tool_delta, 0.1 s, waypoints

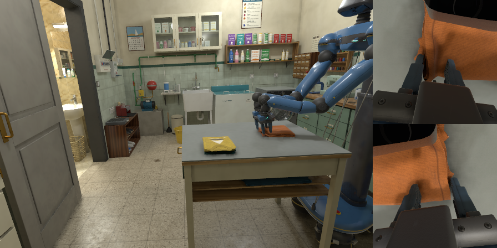R 539 442 1410, 16 98 -11, -98 17 6, 53. L 533 441 1301, 17 98 9, 98 -17 -6, 38. Base. Camera 1298, -1 27 96, 100 5 0

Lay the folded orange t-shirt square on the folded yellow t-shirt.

R500503498495496499531 L501497497505497500546 B500500500
